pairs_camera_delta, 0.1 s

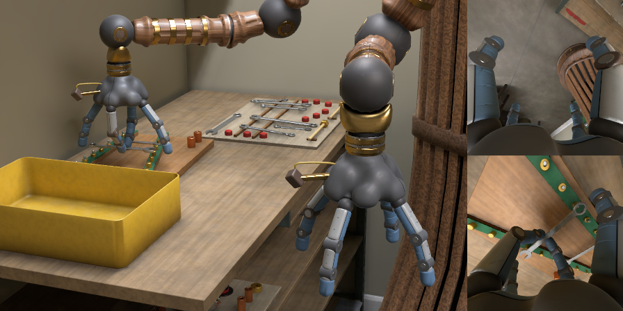R -272 -26 1934, 2 95 31, 31 -30 90, 5, tips 0 -13 177, 116 0 176, 0 12 178, -116 0 176. L 203 163 1232, 3 95 32, -80 -17 57, 195, tips 0 110 179, 110 0 179, 0 -110 179, -110 0 179. Base. Camera 653, -2 -95 -32

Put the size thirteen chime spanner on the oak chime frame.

R: position x=+0 y=+5 z=+2 grip=-5 thumb thumb_x=+0 thumb_y=+18 thumb_z=-12 index index_x=+0 index_y=+0 index_z=+0 middle middle_x=+0 middle_y=-25 middle_z=-17 ring ring_x=-1 ring_y=+0 ring_z=+0 | L: position x=+0 y=+0 z=+0 | base forward=+0 left=+0 turn_left=+0.0
